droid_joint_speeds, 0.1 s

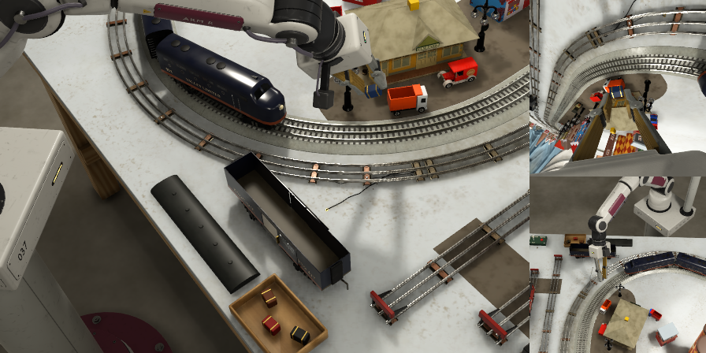R joints -10 43 66 27 51 -101, 722 230 151, 31 42 -85, -93 -6 -37, 25. Camera 795 -628 983, -19 60 -77, 98 17 -11

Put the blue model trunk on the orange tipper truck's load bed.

[-0.18, 0.32, -0.43, -0.09, 0.01, 0.00, 1.00]
